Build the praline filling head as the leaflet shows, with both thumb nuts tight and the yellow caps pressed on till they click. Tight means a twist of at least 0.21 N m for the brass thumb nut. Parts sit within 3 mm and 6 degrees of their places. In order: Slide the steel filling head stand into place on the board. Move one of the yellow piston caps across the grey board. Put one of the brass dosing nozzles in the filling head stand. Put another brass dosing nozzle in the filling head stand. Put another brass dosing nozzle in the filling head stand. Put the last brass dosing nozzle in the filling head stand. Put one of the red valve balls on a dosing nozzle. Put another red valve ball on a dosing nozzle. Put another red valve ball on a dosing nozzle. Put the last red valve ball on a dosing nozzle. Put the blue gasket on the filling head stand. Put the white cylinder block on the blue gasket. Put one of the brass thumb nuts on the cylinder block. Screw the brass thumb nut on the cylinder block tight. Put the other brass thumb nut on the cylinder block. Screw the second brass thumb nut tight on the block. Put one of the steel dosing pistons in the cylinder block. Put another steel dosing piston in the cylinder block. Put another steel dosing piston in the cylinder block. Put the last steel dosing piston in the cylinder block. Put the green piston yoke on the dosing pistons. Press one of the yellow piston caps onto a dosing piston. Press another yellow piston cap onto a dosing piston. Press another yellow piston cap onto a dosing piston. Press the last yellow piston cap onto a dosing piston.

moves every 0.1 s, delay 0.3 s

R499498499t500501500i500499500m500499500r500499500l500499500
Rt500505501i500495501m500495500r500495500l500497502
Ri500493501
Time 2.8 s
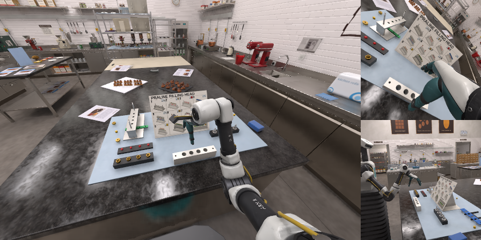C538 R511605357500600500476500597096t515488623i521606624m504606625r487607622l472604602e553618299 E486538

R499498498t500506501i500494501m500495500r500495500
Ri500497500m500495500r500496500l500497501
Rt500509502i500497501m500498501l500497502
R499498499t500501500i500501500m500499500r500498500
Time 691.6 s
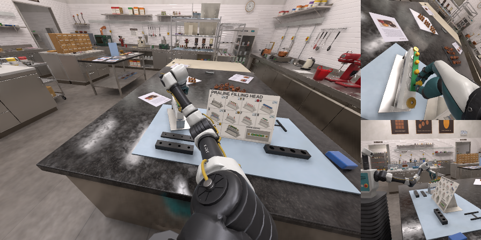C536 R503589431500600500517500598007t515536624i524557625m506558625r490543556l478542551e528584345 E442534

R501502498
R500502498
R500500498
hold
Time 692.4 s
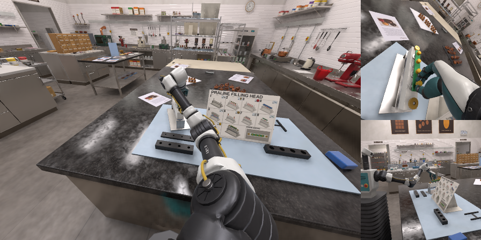C536 R502592431500600500517500598007t515536624i524557625m506558625r490543556l478542551e529585344 E442534

R500498500
hold
hold
hold
R500501498
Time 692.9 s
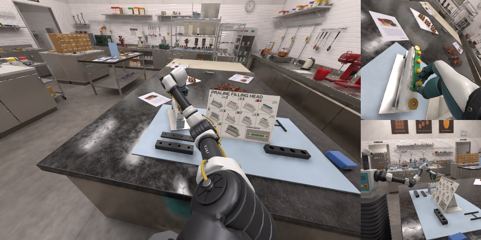C536 R502592432500600500517500598007t515536624i524557625m506558625r490543556l478542551e528585344 E442534

R500503498
R500504499
R500503499
R500502499
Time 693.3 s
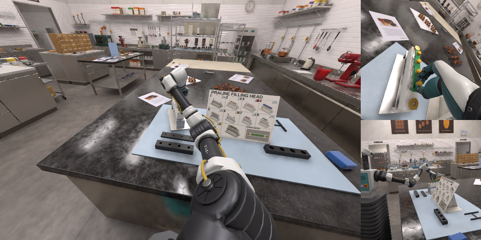C536 R502592431500600500517500598007t515536624i524556625m506558625r490543556l478542551e529585345 E442534

R500503498
hold
hold
hold
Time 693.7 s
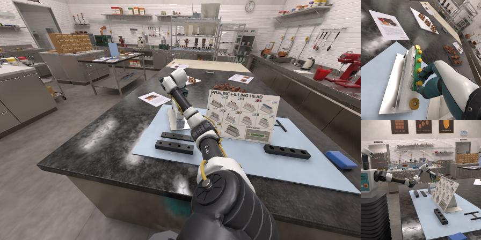C536 R502594432500600501517499598007t515535624i524556625m506558625r490543556l478542551e530586344 E442534

R500500500
R500498500
R499497499
R499496499
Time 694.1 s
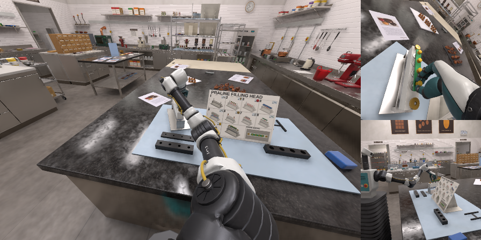C536 R502594432499600500517500598007t515535624i524556625m506558625r490543556l478542551e530586345 E442534

R500495499
hold
R500497498t503522491
hold
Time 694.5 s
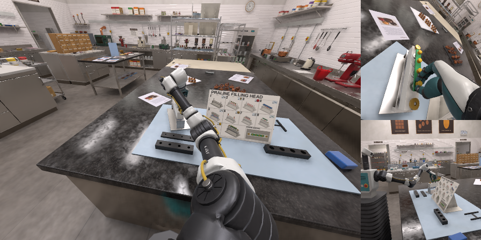C536 R502593432500600500517500598007t514535624i524556625m506558625r490543556l478542551e529586344 E442534

hold
R500500498t503524490i497489496m500488494
R500501498m500487494
R500503498
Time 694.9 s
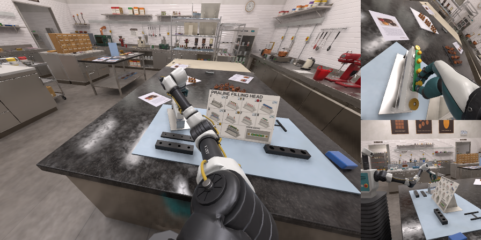C536 R502593432500600500517500598007t515536624i524556625m506558625r490543556l478542551e529586344 E442534

R500503499m499487494
R500505499
R500506499
R500507500
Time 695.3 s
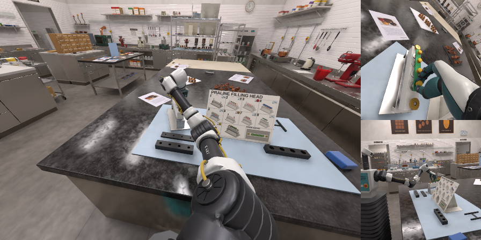C536 R502594432500600501517499598007t515535624i523557625m507559625r490543556l478542551e530586344 E442534

hold
hold
R499503500
R499499500
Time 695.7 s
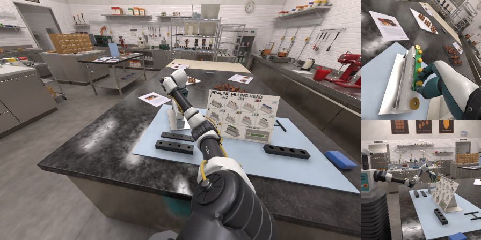C536 R502594432499600501517499598007t515536624i523557625m507559625r490543556l478542551e530586345 E442534

R499496499
R500494499
hold
hold
